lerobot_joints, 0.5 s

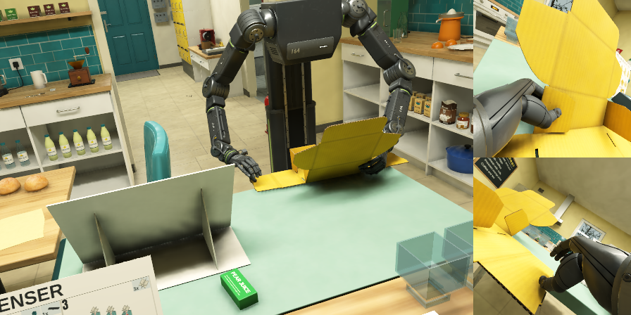R joints -35 27 6 84 -15 38 42, 327 -329 23, 66 27 -70, 70 13 70, 44, tips 15 18 104, 17 74 105, 3 75 105, -11 75 102, -23 74 92. L joints 25 31 -69 74 -10 14 126, 459 9 45, -11 -92 -37, -99 9 7, 0, tips 17 -36 102, 16 -50 106, 3 -45 104, -10 -41 101, -23 -48 91. Torso joints 803. Base. Camera 1532 -677 636, -90 21 -39, 28 95 -11
{"right_j1.pos": -35.2, "right_j2.pos": 26.7, "right_j3.pos": 5.7, "right_j4.pos": 84.5, "right_j5.pos": -14.5, "right_j6.pos": 37.9, "right_j7.pos": 41.8, "right_grip.pos": 55, "right_thumb_x.pos": 14.6, "right_thumb_y.pos": 17.9, "right_thumb_z.pos": 103.7, "right_index_x.pos": 17.3, "right_index_y.pos": 74.5, "right_index_z.pos": 105.3, "right_middle_x.pos": 3.4, "right_middle_y.pos": 74.6, "right_middle_z.pos": 105.0, "right_ring_x.pos": -10.8, "right_ring_y.pos": 75.2, "right_ring_z.pos": 102.3, "right_little_x.pos": -22.6, "right_little_y.pos": 74.1, "right_little_z.pos": 91.9, "left_j1.pos": 25.4, "left_j2.pos": 31.0, "left_j3.pos": -69.1, "left_j4.pos": 73.8, "left_j5.pos": -10.4, "left_j6.pos": 13.9, "left_j7.pos": 125.6, "left_grip.pos": 0, "left_thumb_x.pos": 17.4, "left_thumb_y.pos": -35.5, "left_thumb_z.pos": 101.5, "left_index_x.pos": 16.3, "left_index_y.pos": -49.7, "left_index_z.pos": 105.8, "left_middle_x.pos": 3.1, "left_middle_y.pos": -44.8, "left_middle_z.pos": 103.5, "left_ring_x.pos": -9.9, "left_ring_y.pos": -41.1, "left_ring_z.pos": 100.8, "left_little_x.pos": -22.6, "left_little_y.pos": -48.1, "left_little_z.pos": 91.0, "t1.pos": 803.2, "forward.pos": 0.0, "left.pos": 0.0, "turn_left.pos": 0.0}

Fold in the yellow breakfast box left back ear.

{"right_j1.pos": -31.6, "right_j2.pos": 24.2, "right_j3.pos": 5.1, "right_j4.pos": 78.5, "right_j5.pos": -14.9, "right_j6.pos": 41.3, "right_j7.pos": 39.5, "right_grip.pos": 86, "right_thumb_x.pos": 11.2, "right_thumb_y.pos": -9.4, "right_thumb_z.pos": 102.2, "right_index_x.pos": 17.3, "right_index_y.pos": 75.1, "right_index_z.pos": 105.3, "right_middle_x.pos": 3.4, "right_middle_y.pos": 74.9, "right_middle_z.pos": 105.0, "right_ring_x.pos": -10.8, "right_ring_y.pos": 75.1, "right_ring_z.pos": 102.3, "right_little_x.pos": -23.2, "right_little_y.pos": 76.4, "right_little_z.pos": 91.1, "left_j1.pos": 25.5, "left_j2.pos": 30.7, "left_j3.pos": -69.4, "left_j4.pos": 73.2, "left_j5.pos": -10.5, "left_j6.pos": 13.9, "left_j7.pos": 125.6, "left_grip.pos": 0, "left_thumb_x.pos": 12.7, "left_thumb_y.pos": -64.7, "left_thumb_z.pos": 82.5, "left_index_x.pos": 15.6, "left_index_y.pos": -20.3, "left_index_z.pos": 89.3, "left_middle_x.pos": 4.2, "left_middle_y.pos": -36.3, "left_middle_z.pos": 99.3, "left_ring_x.pos": -9.9, "left_ring_y.pos": -38.2, "left_ring_z.pos": 99.4, "left_little_x.pos": -22.9, "left_little_y.pos": -48.8, "left_little_z.pos": 91.4, "t1.pos": 801.5, "forward.pos": 0.0, "left.pos": 0.1, "turn_left.pos": 0.0}
